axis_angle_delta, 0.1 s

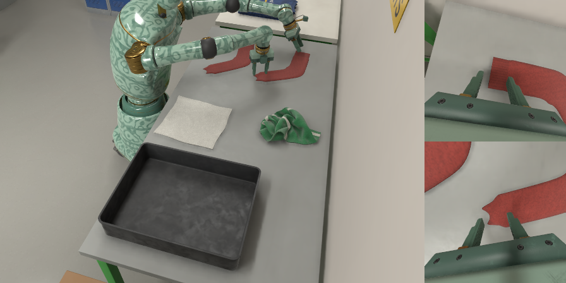R 659 50 37, 2 1 -100, 90 44 3, 51. L 830 342 39, 55 -8 -83, -10 -99 3, 51. Base. Camera 815 -1437 1063, -18 67 -72, 96 27 1

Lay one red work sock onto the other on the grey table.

right position: 0.1 0.1 -1.2; rotation: -0.17 -0.85 -0.50 0.4
left position: 0.6 -0.1 -0.9; rotation: -0.31 -0.94 -0.13 1.4
